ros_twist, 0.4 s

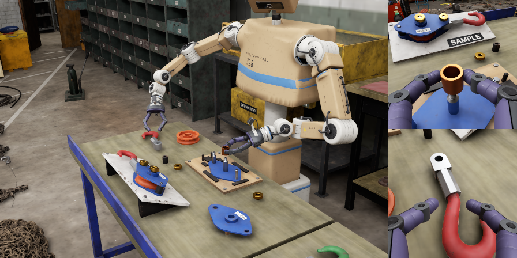R 453 -351 57, 42 69 -59, 86 -51 0, 36, tips 0 -26 146, 0 26 147. L 352 140 114, 90 -33 -29, -35 -94 0, 24, tips 0 20 146, 0 -20 146. Base. Camera 1146 1408 807, -42 -82 -37, -88 47 -4

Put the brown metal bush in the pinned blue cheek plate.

right_twist: {linear: {x: 0.024, y: 0.034, z: -0.073}, angular: {x: -0.01, y: 0.02, z: 0.03}}
right_gripper: {position: 0.036}
right_thumb: {thumb_x: 0.000, thumb_y: 0.000, thumb_z: 0.000}
right_index: {index_x: 0.000, index_y: 0.000, index_z: 0.000}
left_twist: {linear: {x: 0.000, y: 0.001, z: -0.064}, angular: {x: 0.00, y: 0.00, z: 0.00}}
left_gripper: {position: 0.009}
left_thumb: {thumb_x: 0.000, thumb_y: 0.000, thumb_z: 0.000}
left_index: {index_x: 0.000, index_y: 0.000, index_z: 0.000}
cmd_vel: {linear: {x: 0.000, y: 0.000}, angular: {z: 0.000}}
